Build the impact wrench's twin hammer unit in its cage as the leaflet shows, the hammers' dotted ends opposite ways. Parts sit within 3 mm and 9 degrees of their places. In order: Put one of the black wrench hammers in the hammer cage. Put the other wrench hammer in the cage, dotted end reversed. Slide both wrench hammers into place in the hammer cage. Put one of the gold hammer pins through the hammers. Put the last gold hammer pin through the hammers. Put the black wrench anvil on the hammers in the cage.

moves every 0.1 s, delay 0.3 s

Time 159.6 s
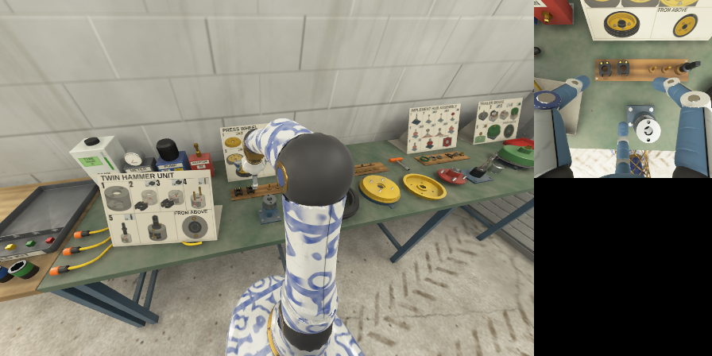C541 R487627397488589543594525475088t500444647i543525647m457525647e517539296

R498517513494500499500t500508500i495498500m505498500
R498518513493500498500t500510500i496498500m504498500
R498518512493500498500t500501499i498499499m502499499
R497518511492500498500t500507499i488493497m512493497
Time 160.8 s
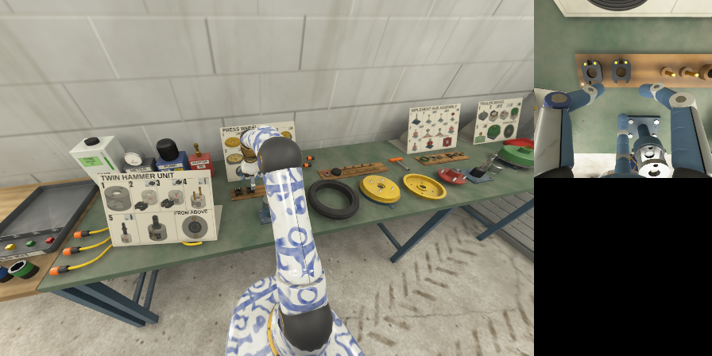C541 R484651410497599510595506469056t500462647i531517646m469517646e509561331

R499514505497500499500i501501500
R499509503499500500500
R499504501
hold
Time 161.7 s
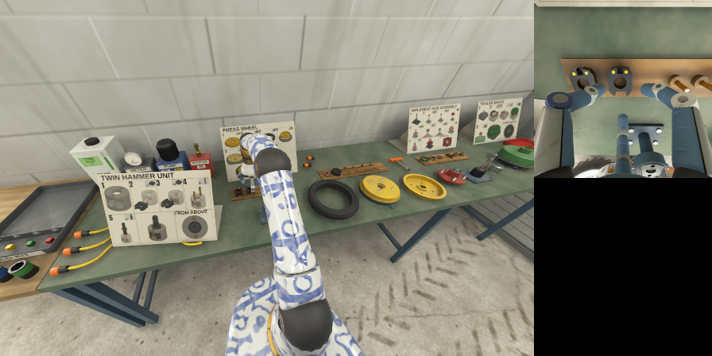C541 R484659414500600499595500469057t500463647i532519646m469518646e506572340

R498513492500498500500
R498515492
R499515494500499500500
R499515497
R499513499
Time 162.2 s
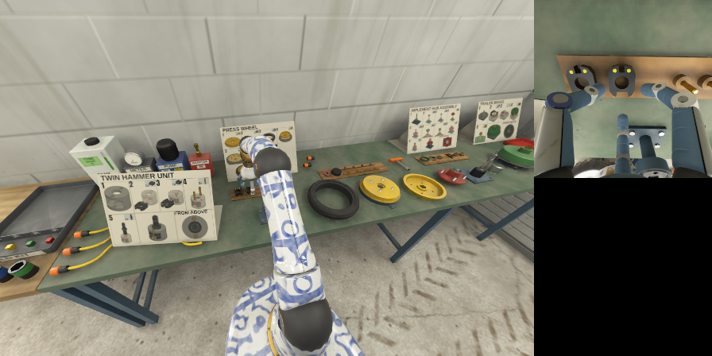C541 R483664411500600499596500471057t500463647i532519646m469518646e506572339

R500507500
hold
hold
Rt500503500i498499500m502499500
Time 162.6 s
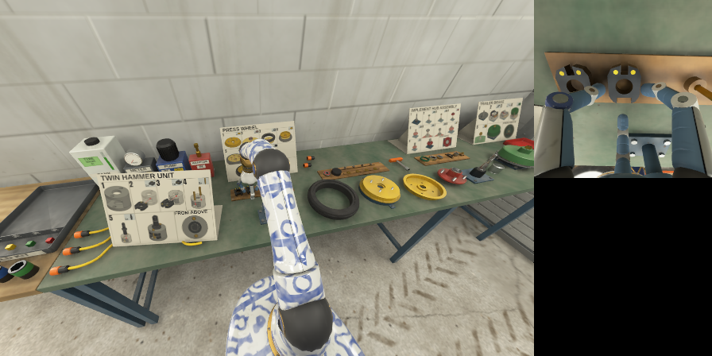C541 R483669410500600499596500471057t500463647i532519646m469518646e505573340

Rt500505500i496498500m504498500
Rt500505500
Rt500505500i496498500m504498500
Rt500505500i496498500m504498500
R500500499t500501500i501500500m504498500
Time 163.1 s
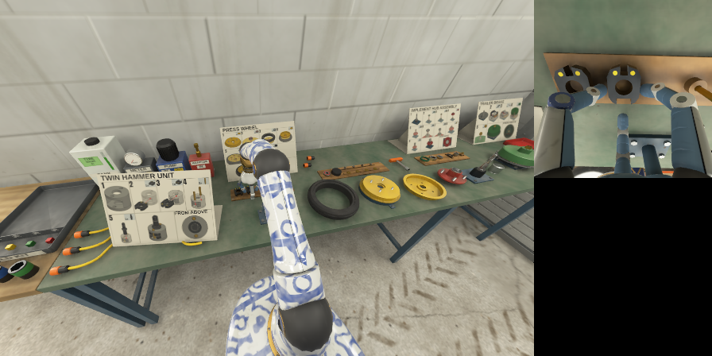C541 R483669411500600499596500471050t500467647i529517646m471516646e505573340

Rt500499500i501500500m504498500
Rm504498500
Rm504498500
Rm504498500
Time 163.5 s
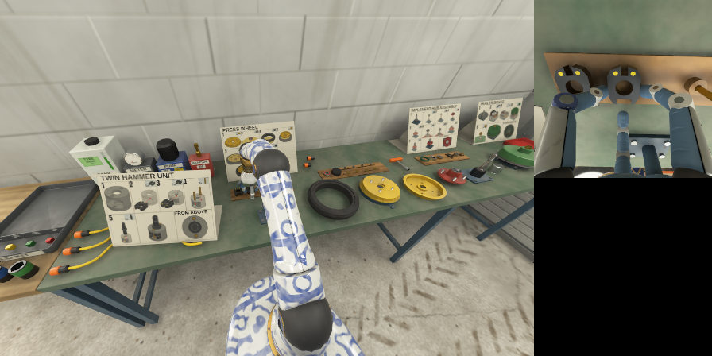C541 R483669410500600499596500471046t500469647i529518647m476514646e505573340

Rm504498500
Rm504498500
Rm504498500
Rm504498500
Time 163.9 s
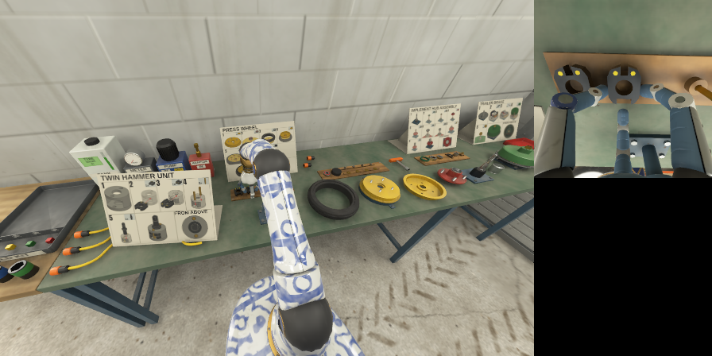C541 R483669410500600499596500471043t500468647i529518647m480512646e505573340

Rm504497500
Rm504497500
Rm504497500
Rm504498500
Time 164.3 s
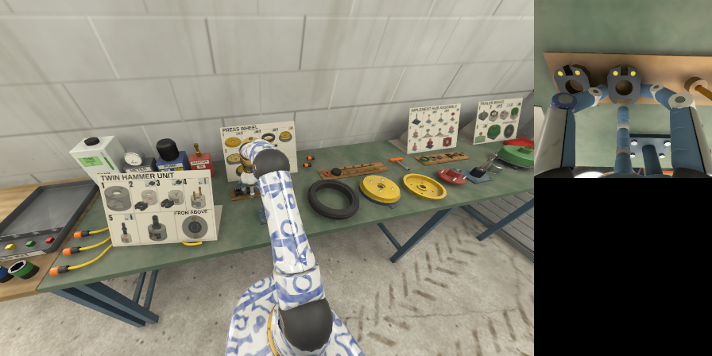C541 R483669410500600499596500471040t500468647i529518647m484510646e505573340

Rm504498500
Rm504498500
Rm504497500
Rm504497500
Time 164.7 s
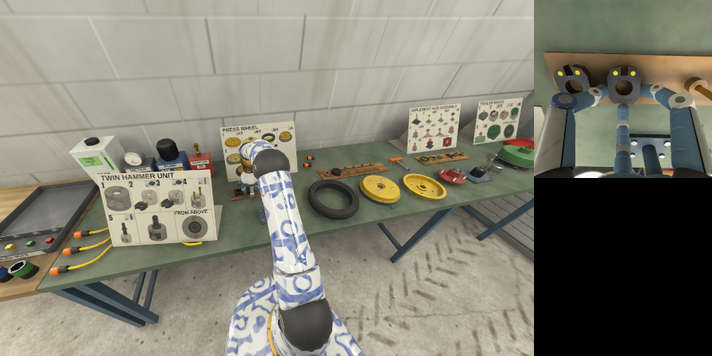C541 R483669410500600499596500471036t500468647i529518647m489506647e505573340

Rm504497500
Rm505498500
Rt500504499i496497499m503498498
Rt500506498i493496498m505498496
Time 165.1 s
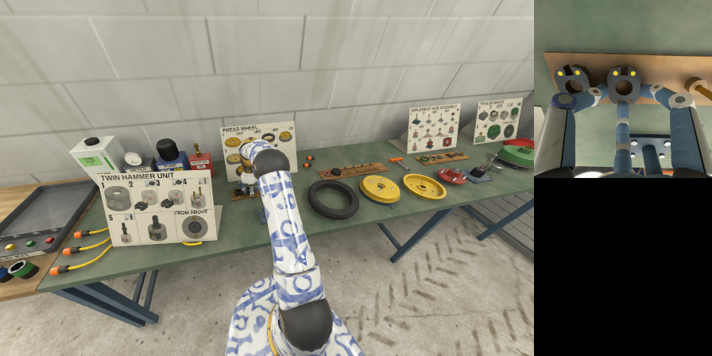C541 R483669410500600499596500471033t500468647i529518647m494503647e505573340

Rt500504499i495496499m502499497
Rt500504499i495496499m502499499
Rt500504499i496495499
Rt500505499
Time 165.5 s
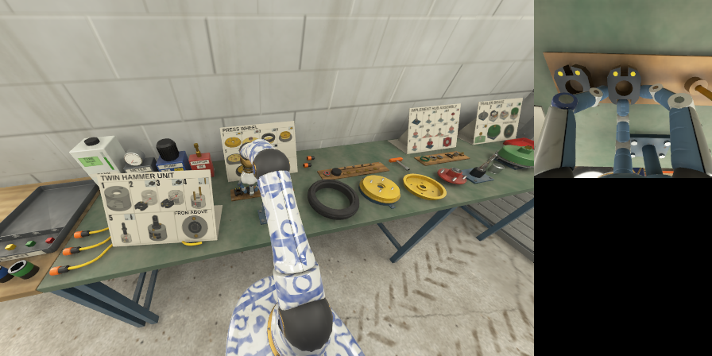C541 R483669410500600499596500471027t500470646i527517646m498501644e505573340

hold
R500498500i496495498m501499499
R500491500i495494498
R501482499
R503471496t500505498
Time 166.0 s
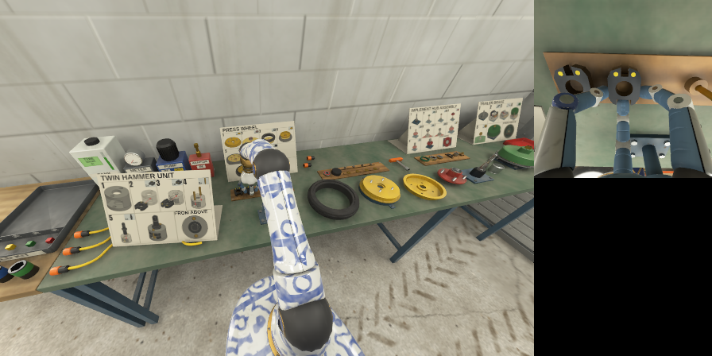C541 R483669410500600499596500471026t500470646i527517646m499501644e505573340

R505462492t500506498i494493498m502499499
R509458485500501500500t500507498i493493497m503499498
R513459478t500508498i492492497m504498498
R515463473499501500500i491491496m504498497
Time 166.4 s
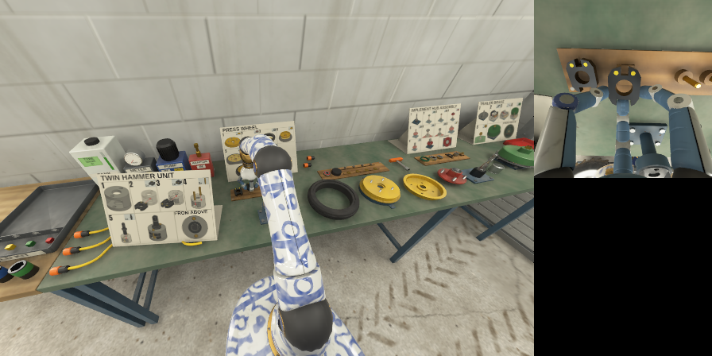C541 R484657409500600500596500471025t500471646i527517646m499500643e506567336

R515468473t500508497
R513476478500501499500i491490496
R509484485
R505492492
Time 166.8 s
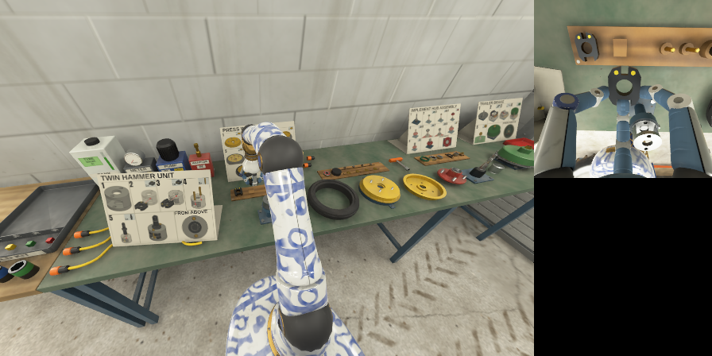C541 R490641398499600500595501470025t500471646i527517646m500500643e511554323

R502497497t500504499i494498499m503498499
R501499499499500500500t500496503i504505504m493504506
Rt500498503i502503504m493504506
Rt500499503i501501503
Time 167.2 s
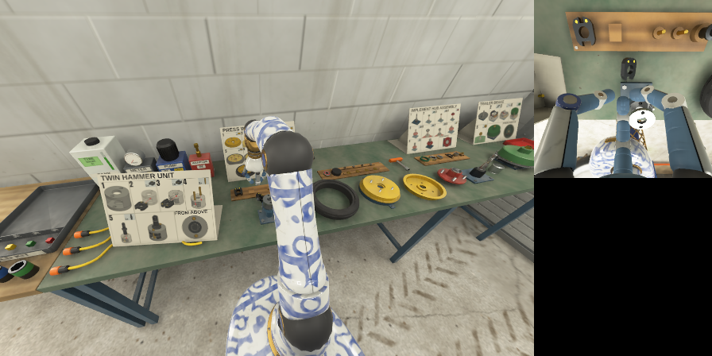C541 R493637394500600500595500469014t500479643i518508643m503498640e512550318

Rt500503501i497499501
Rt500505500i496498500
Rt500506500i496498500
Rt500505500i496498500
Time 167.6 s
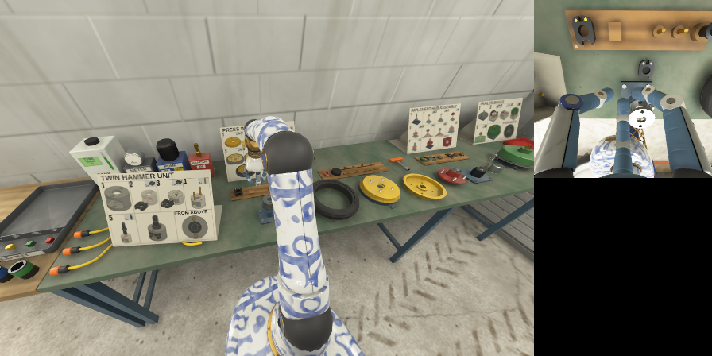C541 R493637393500600499595500469016t500478647i519511647m497502646e512550319

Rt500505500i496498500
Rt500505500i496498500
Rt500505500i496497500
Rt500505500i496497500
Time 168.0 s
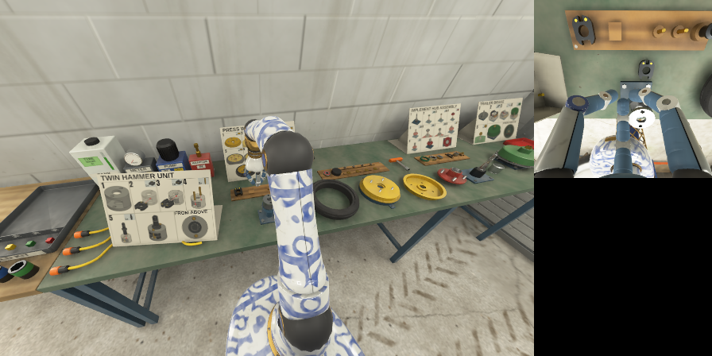C541 R493637393500600499595500469008t500485647i514508647m497502646e512550319

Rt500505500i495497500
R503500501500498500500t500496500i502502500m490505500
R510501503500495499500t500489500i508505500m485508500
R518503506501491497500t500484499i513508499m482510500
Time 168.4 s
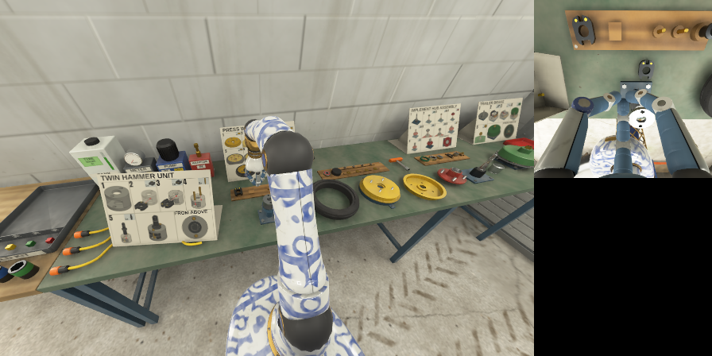C541 R493637394500600499595500470002t500490647i510506647m496503647e512550319

R525505509501486496500t500482500i516509500m481511501
R529506510501484495500t500483500i516509500m483510500
R530509510501483495500
R527513509501483495500
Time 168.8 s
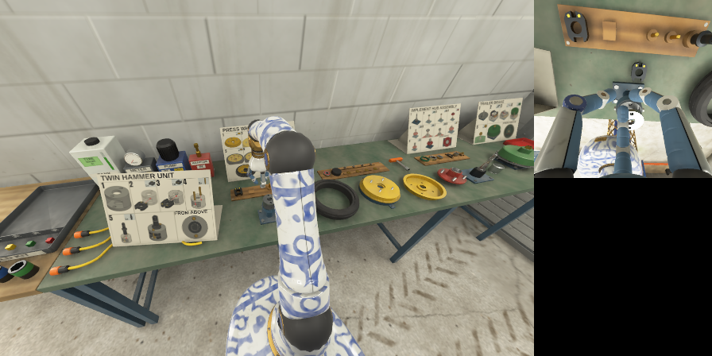C541 R500638396504600500598496483033t500475647i521512646m480512647e514551320

R523518507500484495500
R517522504500485495500
R512525502500486495500
R508525500500488495500
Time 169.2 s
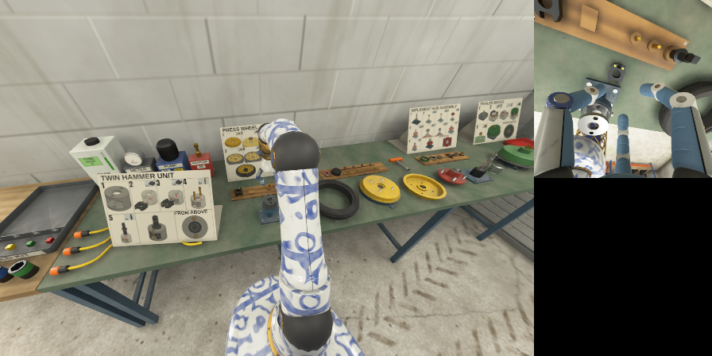C541 R513645400511599503599488511058t500463647i532518647m468519646e517553323

R506525499500492497500
R504524499500496498500
R503520499500498499500
R501516499
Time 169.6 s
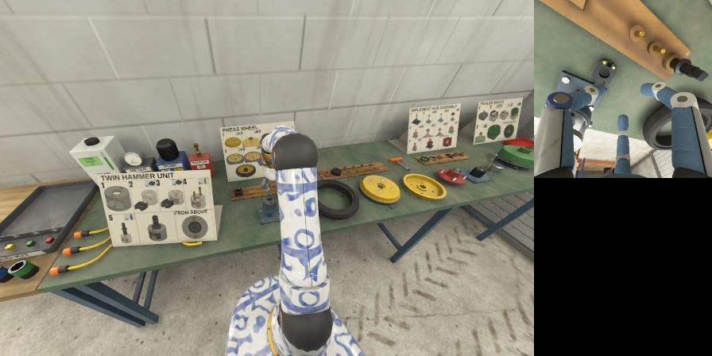C541 R517656400516599504595483526058t500463647i532518647m468519646e517556326

R501508499
R500503500
hold
R500500500
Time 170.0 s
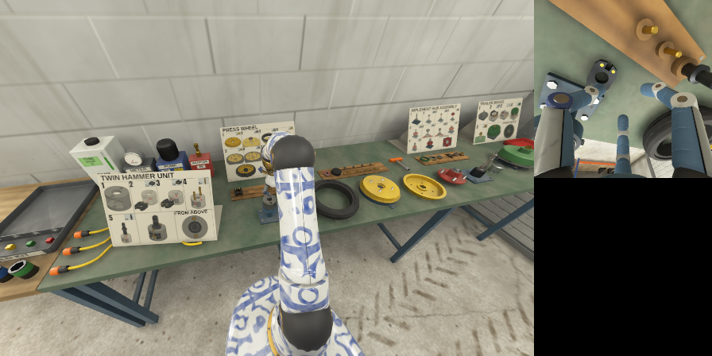C541 R517662400517598505595482527058t500463647i532518647m468519646e516558328

hold
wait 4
R500508500
R500516500
R500517500
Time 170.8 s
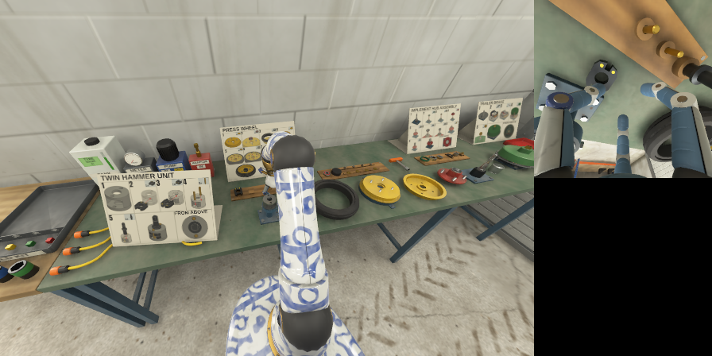C541 R517662400517598505595482527058t500463647i532518647m468519646e516558329

R501513500
R503509500
R505506501
R507503502e507502503
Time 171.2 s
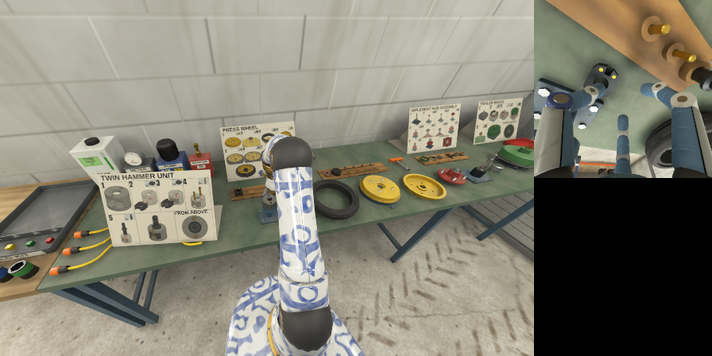C541 R517668400517598505595482527058t500463647i532518647m468519646e516560331

R510500503
R512499503
R511500503
R511500503
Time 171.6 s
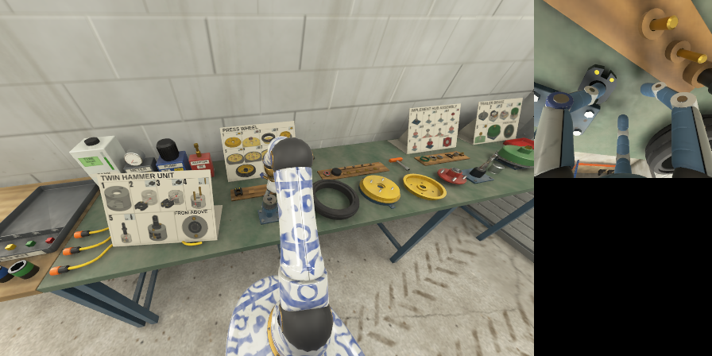C541 R520670401517598505595482527058t500463647i532518647m468519646e518561332

R511500502
R511500502t500501499
R511500503
R511500503
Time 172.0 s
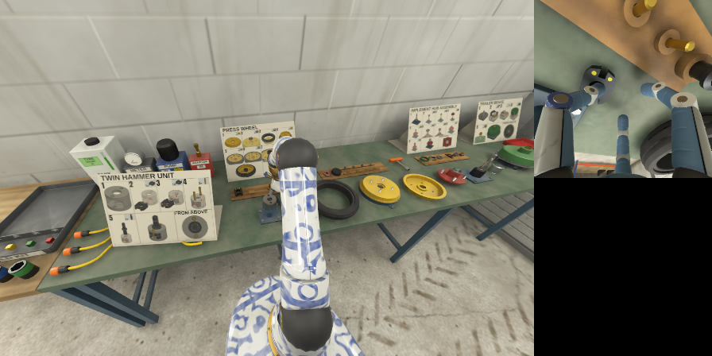C541 R525670402517598505595483527058t500463647i532518647m468519646e520562333

R509498502
R505491501
R502485500500501500500
R499486499500504501500
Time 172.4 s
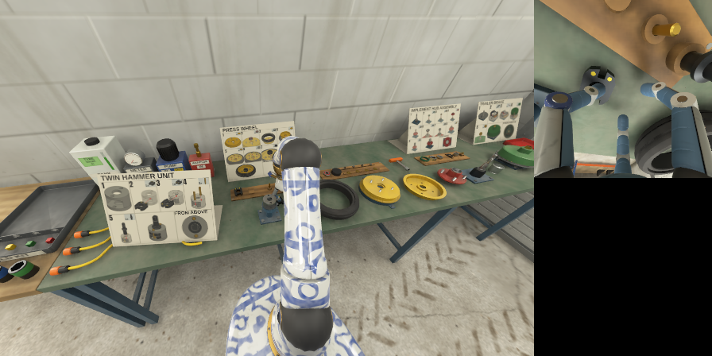C541 R530670403517598505595483527058t500463646i532518647m468519646e522562333

R497491499501508503500t500500501
R495494498501512504500
R493496496500515505500
R492497496500516505500
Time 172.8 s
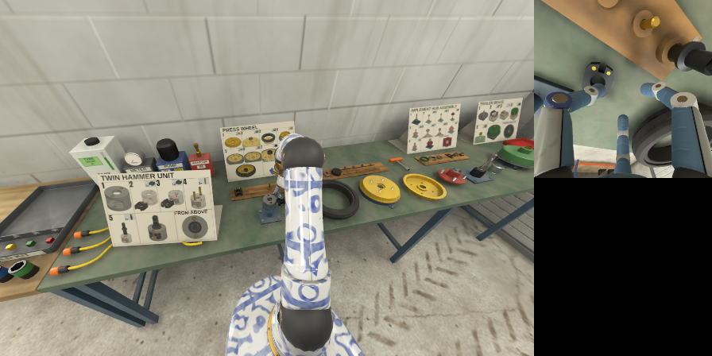C541 R530665403515599505597484521058t500463646i532518647m468519646e523560331

R492498496500516505500
R492498495500516505500
R492498496500516505500
R492498496500516504500
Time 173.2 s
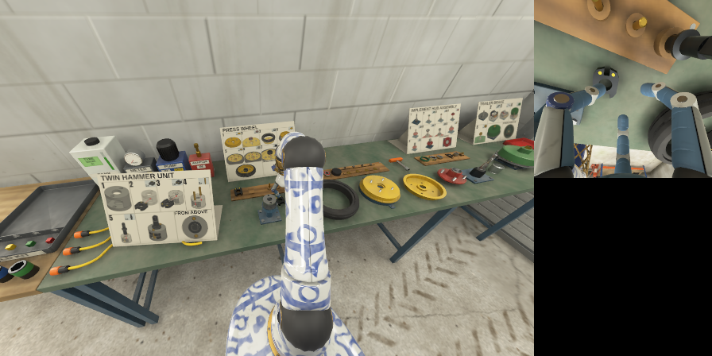C541 R527664401509600502600491501058t500463647i532518647m468519646e522559330

R493498496499514504500
R494498497499511504500
R496499498499508502500
hold
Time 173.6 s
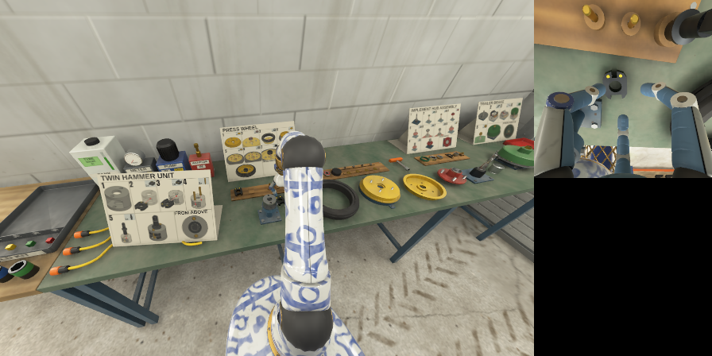C541 R523663399503600501597497477058t500463647i532518647m468519646e522558329

R499500500500501500500
hold
hold
hold
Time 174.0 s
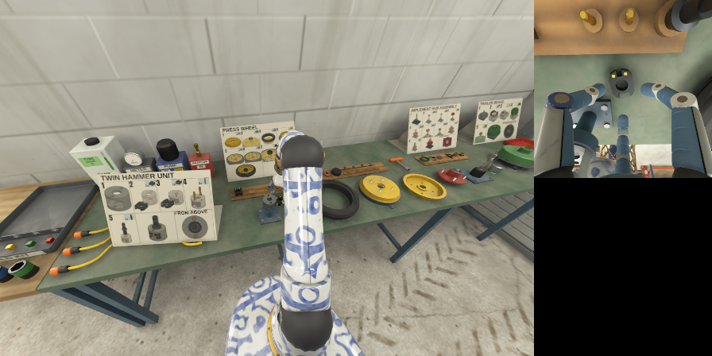C541 R521663399500600500594500467058t500463647i532518647m468519646e521558329

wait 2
R501502498500497500500
R502505495500493501500
R502508493500490501500
R502511493500488500500
R502512494500490500500
